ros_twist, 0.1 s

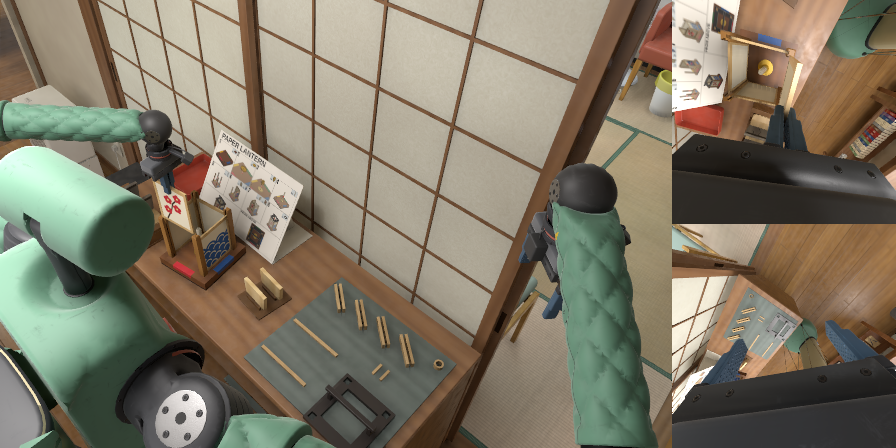R 618 -479 681, 0 0 -100, -67 -75 0, 110. L 471 494 370, 0 0 -100, -98 -18 0, 4. Camera -52 -600 1392, 53 46 -71, 69 -73 4

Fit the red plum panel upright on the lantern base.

right_twist: {linear: {x: 0.000, y: 0.000, z: 0.000}, angular: {x: 0.00, y: 0.00, z: 0.00}}
right_gripper: {position: 0.110}
left_twist: {linear: {x: -0.001, y: 0.001, z: -0.027}, angular: {x: 0.01, y: -0.06, z: 0.00}}
left_gripper: {position: 0.000}
